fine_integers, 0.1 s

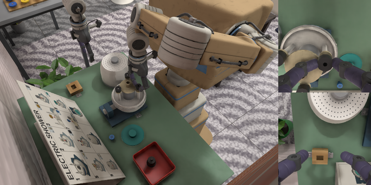R 369 -208 187, 0 0 -100, 1 100 0, 50, tips 0 -34 146, 0 33 147. L 274 36 164, 0 0 -100, -8 100 0, 18, tips 0 18 146, 0 -16 146. Base. Camera 565 477 831, -33 -49 -80, -83 56 0
36924,-20826,18717,127,31405,20,5005,0,-3356,14588,0,3309,14678,27439,3605,16412,-1284,31377,68,1761,0,1832,14559,0,-1590,14588,0,0,0

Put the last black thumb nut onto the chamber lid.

36913,-20821,18724,125,31403,8,5040,0,-3395,14584,0,3322,14671,27442,3574,16266,-1285,31370,62,311,0,613,14114,0,259,13845,3,1,0
